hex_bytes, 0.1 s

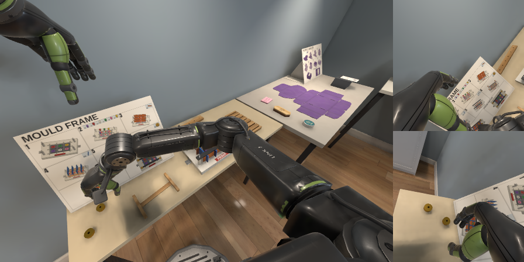R -289 455 194, -1 100 0, -100 -1 -8, 38, tips 15 20 124, 24 73 126, 6 73 125, -10 41 66, -21 39 60. L -244 126 282, 0 100 0, 29 0 -96, 96, tips 15 12 123, 21 -106 124, 4 -106 125, -13 -107 122, -28 -104 102. Base. Camera 550, 0 68 74, 100 0 0

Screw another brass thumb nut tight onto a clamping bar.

81C8C48B18067EE7D698A800800800800800800800800800800800800800800800800800800800800800000800800800800800800800800800800800800800800800800800800
